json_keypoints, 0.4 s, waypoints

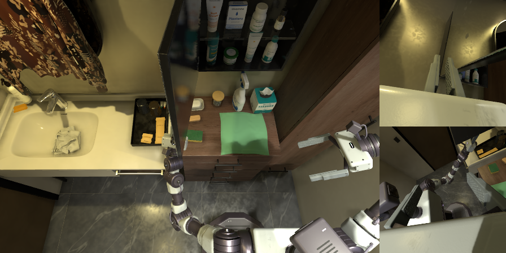R 313 -10 599, -10 86 -50, 97 -3 -25, 104. L 558 402 412, 64 -10 76, -18 -98 3, 14. Camera 116 336 1233, 44 1 -90, 0 -100 -1
{"right": {"points": [325.1, -113.1, 658.3, 253.3, -7.7, 613.8, 373.4, -11.7, 583.3]}, "left": {"points": [481.3, 413.0, 320.2, 555.0, 385.0, 412.3, 561.1, 418.1, 411.3]}}

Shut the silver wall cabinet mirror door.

{"right": {"points": [325.0, -113.2, 658.2, 253.2, -7.8, 613.7, 373.3, -11.7, 583.3]}, "left": {"points": [472.0, 372.8, 335.1, 546.0, 343.8, 426.6, 552.4, 376.8, 425.7]}}
